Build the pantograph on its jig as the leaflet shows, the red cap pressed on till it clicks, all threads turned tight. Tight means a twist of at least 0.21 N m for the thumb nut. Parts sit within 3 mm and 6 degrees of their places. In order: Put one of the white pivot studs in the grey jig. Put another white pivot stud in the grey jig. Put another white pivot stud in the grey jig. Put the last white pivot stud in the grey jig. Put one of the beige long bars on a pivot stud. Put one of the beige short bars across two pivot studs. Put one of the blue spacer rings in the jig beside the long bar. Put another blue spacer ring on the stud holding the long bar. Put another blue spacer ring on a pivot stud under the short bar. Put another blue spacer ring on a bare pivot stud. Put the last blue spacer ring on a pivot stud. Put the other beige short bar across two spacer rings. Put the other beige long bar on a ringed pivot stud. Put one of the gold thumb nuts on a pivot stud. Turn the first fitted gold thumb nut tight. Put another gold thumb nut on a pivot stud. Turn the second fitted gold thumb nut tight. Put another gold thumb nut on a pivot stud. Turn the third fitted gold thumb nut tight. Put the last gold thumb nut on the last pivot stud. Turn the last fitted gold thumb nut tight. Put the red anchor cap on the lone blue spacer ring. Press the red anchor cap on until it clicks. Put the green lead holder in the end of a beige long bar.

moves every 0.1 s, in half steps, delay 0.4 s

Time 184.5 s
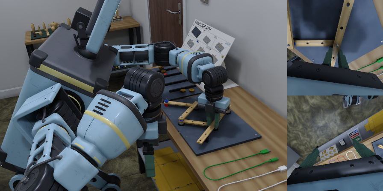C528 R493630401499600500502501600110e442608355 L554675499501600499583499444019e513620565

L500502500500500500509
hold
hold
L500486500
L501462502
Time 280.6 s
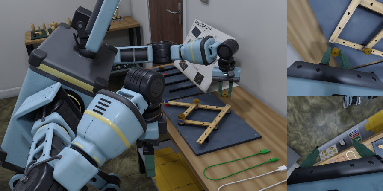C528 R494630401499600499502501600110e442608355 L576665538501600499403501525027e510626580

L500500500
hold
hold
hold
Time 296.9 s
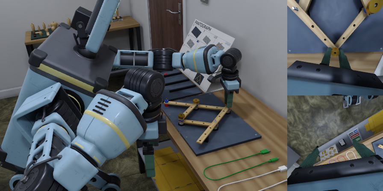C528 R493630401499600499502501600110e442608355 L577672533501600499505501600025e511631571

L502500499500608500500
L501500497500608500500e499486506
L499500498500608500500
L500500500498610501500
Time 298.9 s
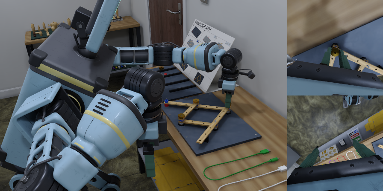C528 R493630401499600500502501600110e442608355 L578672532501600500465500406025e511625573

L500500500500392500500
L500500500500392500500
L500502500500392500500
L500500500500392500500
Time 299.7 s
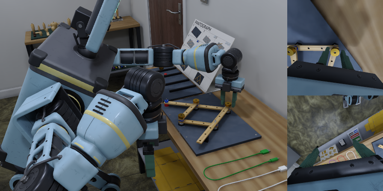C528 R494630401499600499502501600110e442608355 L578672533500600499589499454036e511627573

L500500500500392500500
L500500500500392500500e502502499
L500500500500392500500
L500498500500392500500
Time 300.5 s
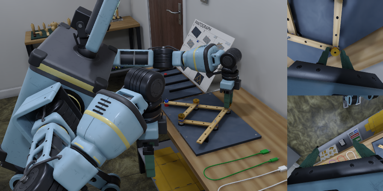C528 R493630401499600500502501600110e442608355 L578672533501600499541501591036e511629572

L500500500500392500500
L500500500500392500500
L500500500500392500500
L500500500500392500500
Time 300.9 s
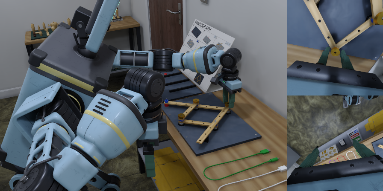C528 R494630401499600499502501600110e442608355 L578672532501600499461501592036e511632571

L500500500500392500500
L500500500500392500500e499504496
L500502500500392500500
L500500500502406499464
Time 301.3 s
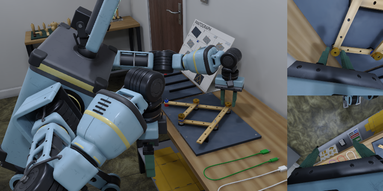C528 R493630401499600499502501600110e442608355 L578672533501600499406501535036e511633570

L499500498500482500500
L500500500500564500500
L500500500500602500500
L500500500500608500500e502488511
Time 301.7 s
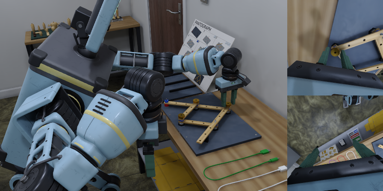C528 R493630401499600499502501600110e442608355 L578672533501600499410500457036e510634569

L500500500500608500500
L500500500500608500500
L500500500500608500500
L501500502500608500500
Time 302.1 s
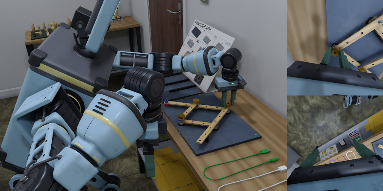C528 R493630401499600499502501600110e442608355 L578672532501600500400501500025e510634569

L503500501500608500500
L502500499500608500500e502486506
L502500499500608500500
L502500499500610500500
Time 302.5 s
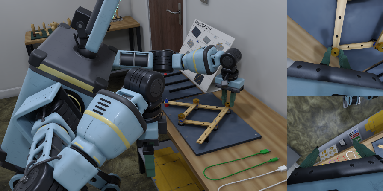C528 R493630401499600500502501600110e442608355 L577672532501600499431501573025e511633571

L502500499500610500500
L502500499499608498500
L502500499499608498500
L502500499499608498500e502490506
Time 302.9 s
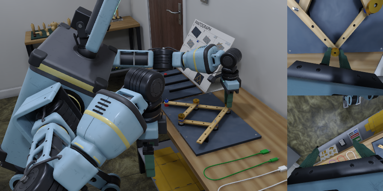C528 R493630401499600499502501600110e442608355 L577672533501600499505501600025e511630572

L502500499500608500500
L502500499500608500500
L501500497500608500500
L501500497498608501500
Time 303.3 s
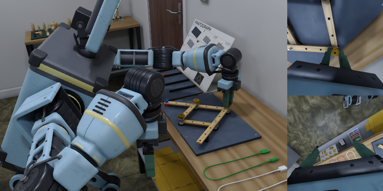C528 R493630401499600499502501600110e442608355 L577672533501600499576500564025e511629572

L501500497498608501500
L499500498499610498500e501490509
L499500498499610498500
L500500500498608501500
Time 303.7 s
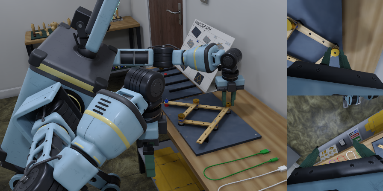C528 R494630401499600499502501600110e442608355 L578672533500600500599500489025e511627572

L500500500498608501500
L499500498500608500500
L499500498500608500500
L500500500500600500500
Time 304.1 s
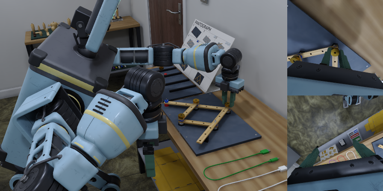C528 R494630401499600499502501600110e442608355 L578672533501600499560499420025e511626573

L500500500498564501500
hold
L500500500500504500500
hold
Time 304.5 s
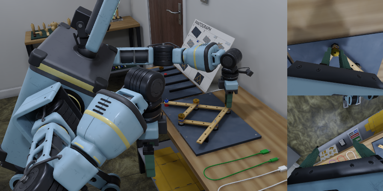C528 R494630401499600499502501600110e442608355 L578672532501600500484500401025e511625573

L500500500500492500511
L500500500500454500500e499494503
L500500500500414500500
L500498500500396500500
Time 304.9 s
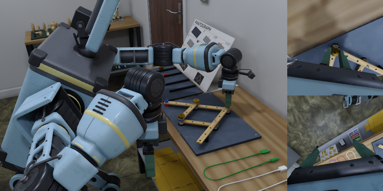C528 R493630401499600499502501600110e442608355 L578672532501600499465500406025e511625573

L500500500500392500500
L500500500500392500500
L500500500500392500500
L500500500500392500500e500500500
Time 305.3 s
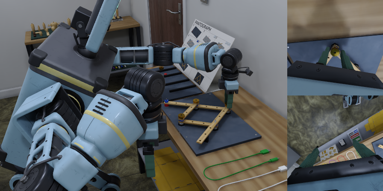C528 R493630401499600499502501600110e442608355 L578672532501600499508499400036e511625573

L500500500500392500500
L500500500500392500500
L500500500500392500500
L500500500500390500500
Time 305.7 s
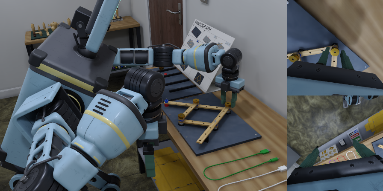C528 R493630401499600499502501600110e442608355 L578672532501600499578499437036e511627573

L500500500500390500500
L499500498500392500500e500502500
L499500498500392500500
L500500500500392500500
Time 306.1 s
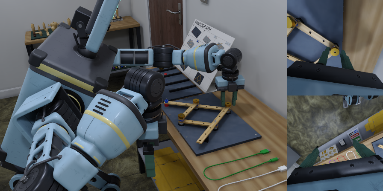C528 R494630401499600499502501600110e442608355 L578672533501600499599499514036e511627573

L500500500500392500500
L500500500500392500500
L500500500500392500500
L500500500500392500500e497504499
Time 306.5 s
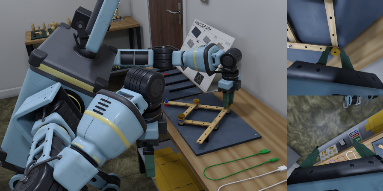C528 R493630401499600499502501600110e442608355 L578672532501600499558500582036e511629572

L500500500500392500500
L500500500500392500500
L500500500500392500500
L500500500500392500500
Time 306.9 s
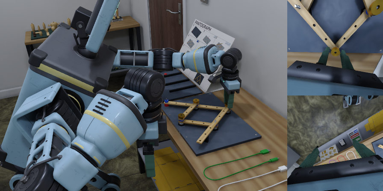C528 R493630401499600499502501600110e442608355 L578672532501600499481501598036e511631571

L500500500500392500500e497504499
L500500500502392499500
L501498502502392499500
L500500500500392500500
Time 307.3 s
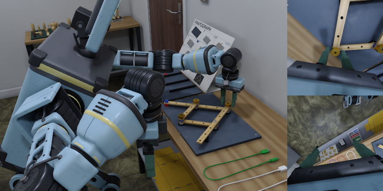C528 R494630401499600499502501600110e442608355 L578672532501600499415501553036e511632570

L500502500500406500464
L499502498500480500500
L500500500500562500500
L500498500500600500500e500488512
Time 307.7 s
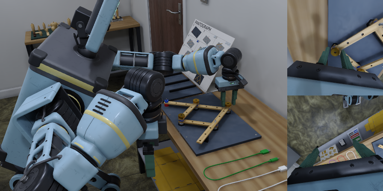C528 R493630401499600499502501600110e442608355 L578672532501600500403501475036e511634569

L500498500500600500500
L500498500500562500500
hold
L500498500499484498500
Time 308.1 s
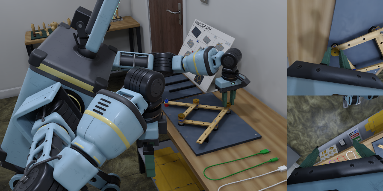C528 R493630401499600499502501600110e442608355 L578672532501600500402500479025e510635568

L500498500499464498500
L500500500500472500500
hold
L500500500500498500500
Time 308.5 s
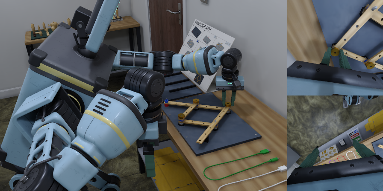C528 R494630401499600500502501600110e442608355 L578672532501600500401501514025e511633569

hold
hold
L500504500
L500508500
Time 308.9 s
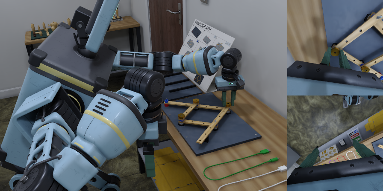C528 R493630401499600500502501600110e442608355 L578672532501600500400501498025e510634569

L500510500500506500500
L500512500500514500500
L500512500500530500500
L500512500501546502500
L502512499501562502500
L502512499498574501500
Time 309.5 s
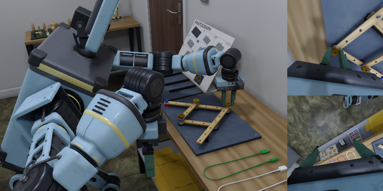C528 R493630401499600500502501600110e442608355 L577672532501600499400501501025e510634569

L500512500498578501500
L500512500500580500500
L500510500500580500500
L502512499500580500500
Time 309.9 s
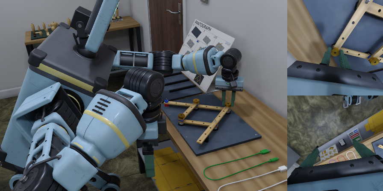C528 R493630401499600500502501600110e442608355 L578672532501600500407501538025e511633569

L502512499501580502500
L502510499501580502500
L502510499500580500500
L500512500498580501500
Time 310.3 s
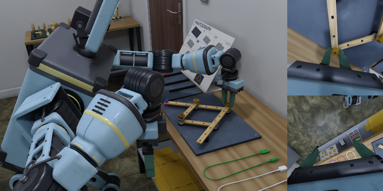C528 R493630401499600500502501600110e442608355 L577672532502600499444502583025e511633571

L500512500498580501500
L500512500500580500500
L500512500500580500500
L502512499501580502500
